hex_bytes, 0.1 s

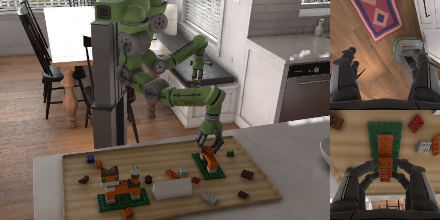R 221 892 1373, 0 100 -1, -97 -1 -25, 24, tips 19 -19 145, 18 21 145, -18 20 145, -18 -20 145. L 230 910 2175, 0 100 0, -20 0 -98, 126, tips 18 74 147, 18 -74 147, -18 -74 147, -18 74 147. Base. Camera 982, 1 46 89, 100 -3 0

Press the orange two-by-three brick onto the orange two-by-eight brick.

8018017E8800800800ECD8017428998008FC8ED8008FC8F88007108E1800800800800800800000800800800800800800800800800800800800800800800
